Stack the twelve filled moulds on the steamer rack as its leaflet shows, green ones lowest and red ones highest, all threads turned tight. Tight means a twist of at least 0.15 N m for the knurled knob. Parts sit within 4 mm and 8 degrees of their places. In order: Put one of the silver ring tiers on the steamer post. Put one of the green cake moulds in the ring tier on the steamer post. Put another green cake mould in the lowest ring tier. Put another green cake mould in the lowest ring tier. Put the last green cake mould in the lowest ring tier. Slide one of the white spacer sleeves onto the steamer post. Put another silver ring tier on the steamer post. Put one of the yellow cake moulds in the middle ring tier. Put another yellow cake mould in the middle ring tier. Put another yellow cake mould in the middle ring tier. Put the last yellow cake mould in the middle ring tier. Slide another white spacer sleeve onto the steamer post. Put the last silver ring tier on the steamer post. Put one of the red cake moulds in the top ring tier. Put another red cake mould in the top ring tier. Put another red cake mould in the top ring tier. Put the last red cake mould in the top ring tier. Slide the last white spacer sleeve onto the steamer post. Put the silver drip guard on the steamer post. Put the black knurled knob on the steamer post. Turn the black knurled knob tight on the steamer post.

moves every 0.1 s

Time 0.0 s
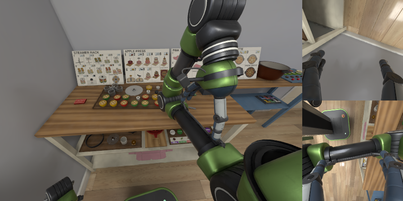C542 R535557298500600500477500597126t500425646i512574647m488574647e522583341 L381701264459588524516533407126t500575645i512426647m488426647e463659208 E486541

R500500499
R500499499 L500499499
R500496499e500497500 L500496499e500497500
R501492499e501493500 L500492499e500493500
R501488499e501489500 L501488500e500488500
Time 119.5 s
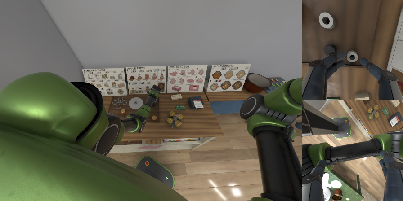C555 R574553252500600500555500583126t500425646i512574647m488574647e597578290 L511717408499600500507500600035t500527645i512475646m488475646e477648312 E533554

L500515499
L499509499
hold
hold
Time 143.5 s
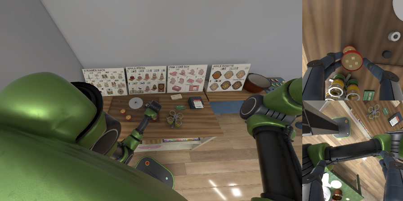C555 R574553252500600500555500583126t500425646i512574647m488574647e597578291 L508703357499600501502499600043t500530645i512470647m488470646e459659269 E533554

L564477469499509500500
L565477471499509499500
L566477474499508499500
L567478477499508499500
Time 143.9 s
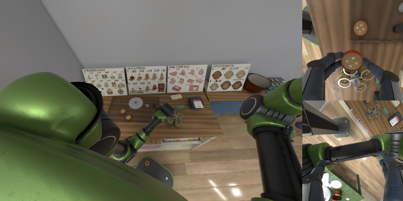C555 R574553252500600500555500583126t500425646i512574647m488574647e597578291 L529696348500600500512500599043t500530645i512470647m488470646e464659274 E533554

L569482480500506500500
L569488482500505500500
L563504485500504500500
L553518488
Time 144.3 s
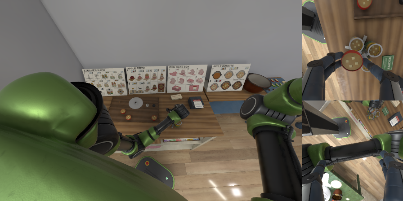C555 R574553252500600500555500583126t500425646i512574647m488574647e597578291 L551692342499600500518500598043t500530645i512470647m488470646e476657281 E533554

L535526492
L519525496
L507516498
L501508499
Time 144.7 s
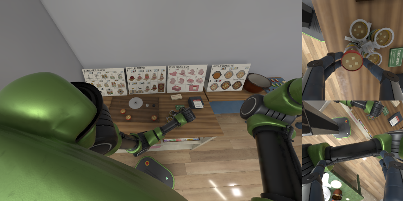C555 R574553252500600500555500583126t500425646i512574647m488574647e597578291 L560700340499600500519500598043t500530645i512470647m488470646e481656282 E533554

hold
L499500499500500499500
hold
hold
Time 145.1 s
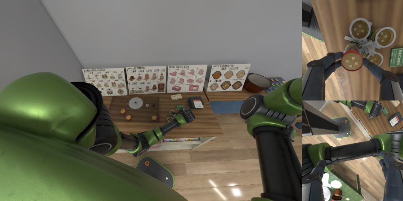C555 R574553252500600500555500583126t500425646i512574647m488574647e597578291 L560700340500600500520500598043t500530645i512470647m488470646e481656282 E533554

L499506500
L498513500
L498518500
L498518499t500491498i500508498m500508498
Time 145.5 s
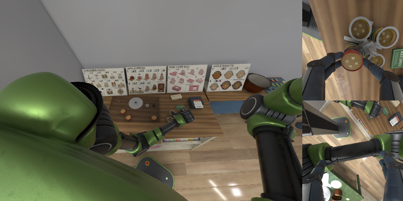C555 R574553252500600500555500583126t500425646i512574647m488574647e597578291 L560704340500600500520500598043t500530645i512470647m488470646e481656282 E533554

L499512499t500497500i500503500m500503500
Lt500501500i500499500m500499500
Lt500502500i500498500m500498500
Lt500503500i500497500m500497500
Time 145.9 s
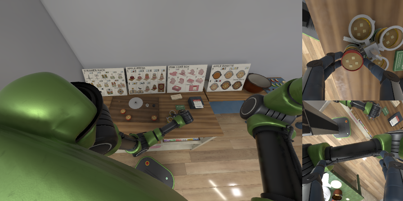C555 R574553252500600500555500583126t500425646i512574647m488574647e597578291 L560707340500600500520500598046t500532645i512469647m488469647e480656282 E533554

Li500497500m500497500
Li500497500
Lt500502500
hold
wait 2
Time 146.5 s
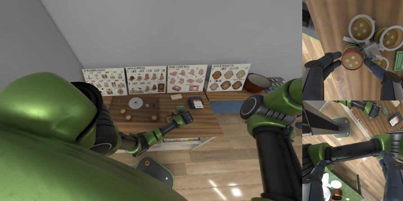C555 R574553252500600500555500583126t500425646i512574647m488574647e597578291 L560707340500600500520500598053t500535645i512466647m488466647e480656282 E533554

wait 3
L499499500
hold
hold
L499493499
L498484500
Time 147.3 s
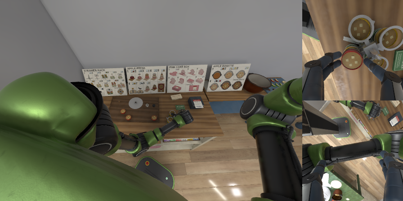C555 R574553252500600500555500583126t500425646i512574647m488574647e597578291 L560706340500600500520500598053t500535645i512466647m488466647e480656282 E533554

L495470503
L488459508
L474463518
L460475526t500502500i500498500m500498500
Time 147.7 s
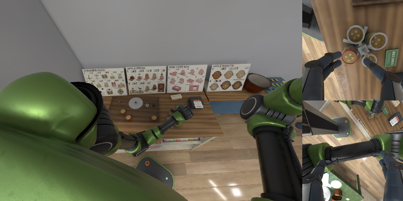C555 R574553252500600500555500583126t500425646i512574647m488574647e597578291 L555695344500600500520500598053t500535645i512465647m488466647e480656282 E533554

L448495531
L443510530500501500500i500499500
L439522526
L438527521
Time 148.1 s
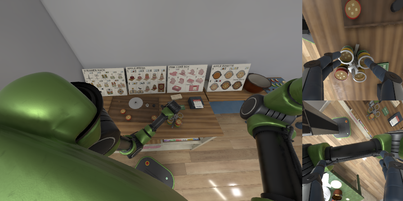C555 R574553252500600500555500583126t500425646i512574647m488574647e597578290 L537698353500600500520500598056t500537645i512464647m488464647e471658280 E533554

L438529515
L438530510501501500500
L439528504
L443526500
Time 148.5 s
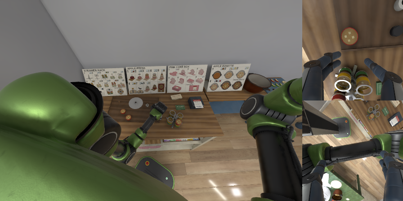C555 R574553252500600500555500583126t500425646i512574647m488574647e597578291 L517707357500600500521500598056t500537645i512464647m488464647e462659273 E533554

L454520498
L467514498
L482508498
hold
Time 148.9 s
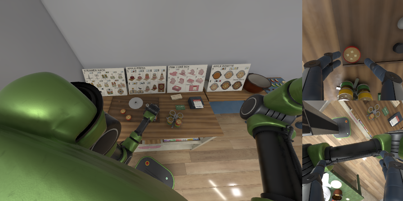C555 R574553252500600500555500583126t500425646i512574647m488574647e598578291 L507712357500600500521500598056t500537645i512464647m488464647e457659267 E533554

hold
hold
hold
L499503499
L499507499
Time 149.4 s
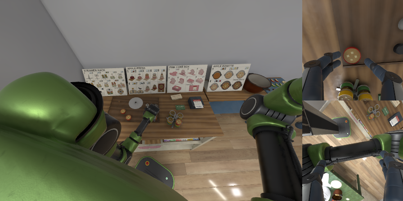C555 R574553252500600500555500583126t500425646i512574647m488574647e597578291 L507713357500600500521500598056t500537645i512464647m488464647e457659266 E533554

L499513498500499500500
L499518498
L500517498
L500514499
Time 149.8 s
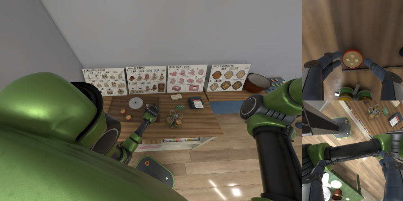C555 R574553252500600500555500583126t500425646i512574647m488574647e597578291 L507718356500600500521500598056t500537645i512464647m488464647e457659266 E533554

L500508499500500500500
hold
hold
Lt500496500i500504500m500504500
Lt500492500i500507500m500507500
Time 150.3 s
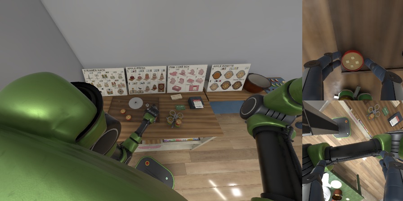C555 R574553252500600500555500583126t500425646i512574647m488574647e597578291 L507720356500600500521500598055t500537645i512465647m488465647e457659266 E533554

Lt500496500i500503500m500503500
Lt500498500i500503500m500503500
Lt500498500
Lt500493499i500506499m500506499
Lt500487497i500509498m500509498
Lt500486497i500511498m500511498
L499498500i500511498m500511498
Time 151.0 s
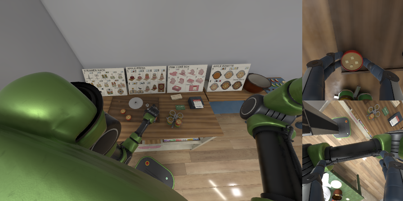C555 R574553252500600500555500583126t500425646i512574647m488574647e597578291 L507720356500600500521500598044t500530645i512470647m488469647e457659266 E533554

L500492500t500487497
L502483500500501500500
L515473502500504500500
L531465504500508500500
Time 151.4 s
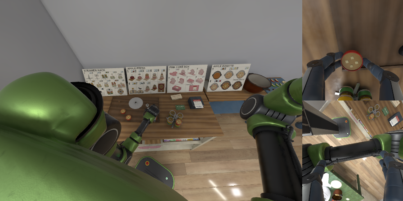C555 R574553252500600500555500583126t500425646i512574647m488574647e597578291 L508716357500600500522500598044t500530645i512470647m488469647e457659267 E533554

L548465507500512500500
L560468509500514500500
L567472510500515500500
L569473510500515500500
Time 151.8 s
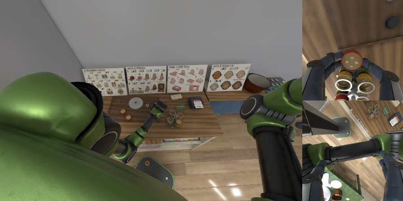C555 R574553252500600500555500583126t500425646i512574647m488574647e597578291 L525706359500600500535500594044t500530645i512470647m488469647e464659276 E533554

L567475510500514500500
L563479509500512499500
L548489507500509499500
L532500504
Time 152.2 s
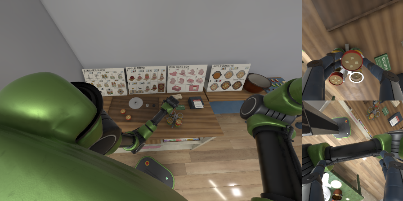C555 R574553252500600500555500583126t500425646i512574647m488574647e597578291 L546699362499600500548500588044t500530645i512470647m488469647e476656287 E533554

L516504502
L506503500
hold
L499500499
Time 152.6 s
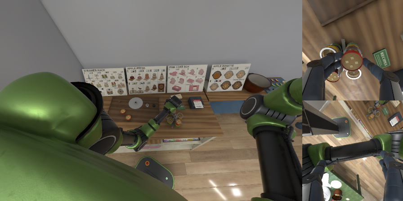C555 R574553252500600500555500583126t500425646i512574647m488574647e597578291 L550700363500600500550500587044t500530645i512470647m488469647e479655289 E533554

hold
hold
L499503500
L499507500
L499512500
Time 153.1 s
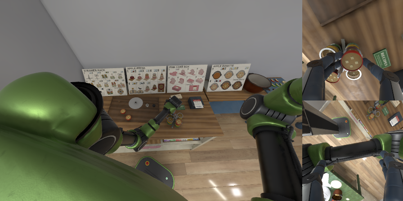C555 R574553252500600500555500583126t500425646i512574647m488574647e597578291 L550701363500600500550500587044t500530645i512470647m488469647e479655289 E533554

L499514500
L499514500
L499511500t500490498i500508498m500509498
Lt500497500i500503500m500503500
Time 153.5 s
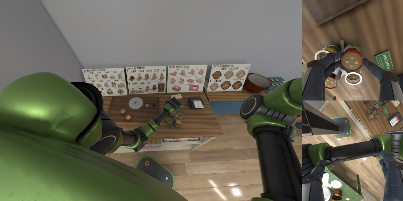C555 R574553252500600500555500583126t500425646i512574647m488574647e597578291 L550706363500600500550500587044t500530645i512470647m488469647e478655288 E533554

L499503499t500501500i500499500m500499500
Lt500502500i500498500m500498500
Lt500503500i500497500m500497500
L500499499i500497500m500497500
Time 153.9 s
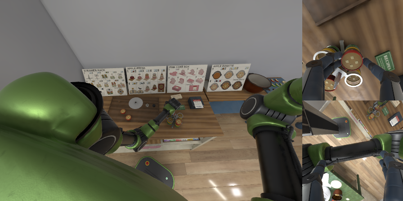C555 R574553252500600500555500583126t500425646i512574647m488574647e597578291 L550707363500600500550500587049t500533645i512468647m488467647e478655288 E533554

Lm500498500
Lt500501500
Lt500501500
Lt500501500
hold
Lt500501500
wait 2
L499492499
L496484500
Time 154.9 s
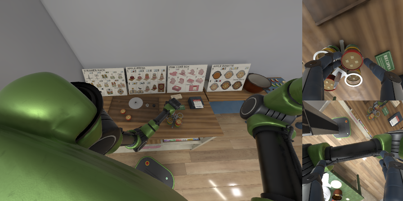C555 R574553252500600500555500583126t500425646i512574647m488574647e597578291 L550707363500600500550500587053t500535645i512466647m488465647e478655288 E533554

L482478501500497500500
L465477502500494500500t500502500i500498500m500499500
L447486504500490500500
L435496504500487500500i500499500
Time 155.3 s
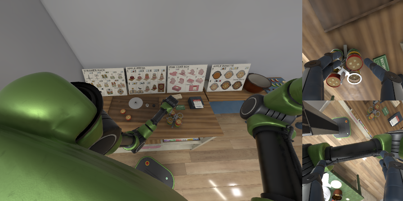C555 R574553252500600500555500583126t500425646i512574647m488574647e597578291 L541700364500600500545500589055t500537645i512465647m488465647e474656286 E533554

L428504505500485500500m500499500
L425507505500483501500
L425508506500482501500
L425508505500482501500
